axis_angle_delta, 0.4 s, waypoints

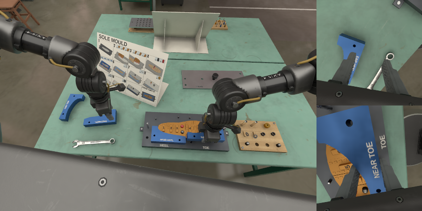R 370 -161 889, 0 0 -100, -99 -10 0, 38. L 392 272 948, 0 0 -100, -92 -40 0, 48. Base. Head 9 59. Camera 118 10 1515, 52 8 -85, 15 -99 0

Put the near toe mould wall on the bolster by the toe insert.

right position: -0.8 0.1 -2.1; rotation: -1.00 0.02 -0.06 0.3; gripper: 2.8
left position: 0.0 0.0 0.0; rotation: 0.96 -0.23 0.14 0.1
base: 0.0 0.0 0.0
head: -0.1 0.0
